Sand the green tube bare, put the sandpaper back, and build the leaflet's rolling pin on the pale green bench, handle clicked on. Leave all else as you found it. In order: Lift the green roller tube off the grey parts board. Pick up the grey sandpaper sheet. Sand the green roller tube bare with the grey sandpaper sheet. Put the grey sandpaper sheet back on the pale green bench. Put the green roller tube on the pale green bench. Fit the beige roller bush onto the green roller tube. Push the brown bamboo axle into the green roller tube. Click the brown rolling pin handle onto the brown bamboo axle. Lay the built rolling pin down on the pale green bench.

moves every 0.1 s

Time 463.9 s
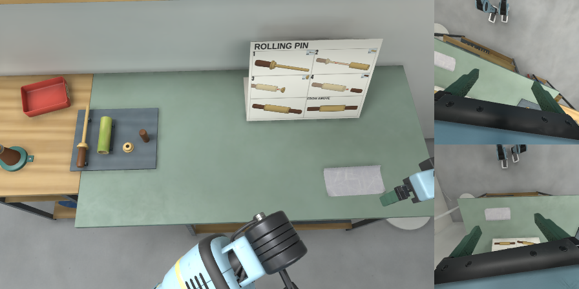C568 R603666292499600500402499479110e671646284 L521676265500600500403500478110e465655224

B524527461
R499500501 B527530456
B529533452
B530534449
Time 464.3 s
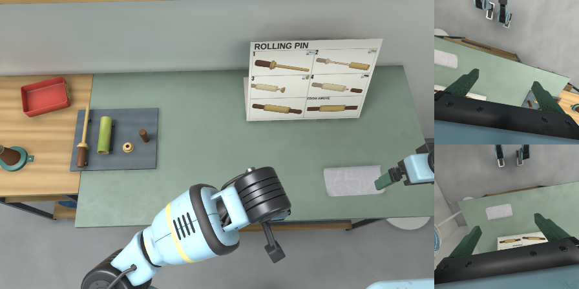C568 R602666299499600500400499492110e669646282 L517676283499600500400499491110e457655249

B531535448
B531535448
B530535449
B529534450
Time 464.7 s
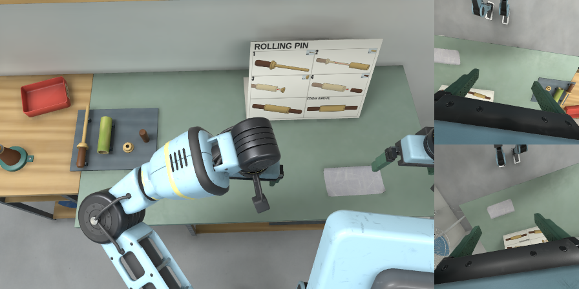C568 R602666307499600500400499508110e665646279 L515676305500600500400500507110e451655280

B528532454
B526529457
B522525462
B519522466
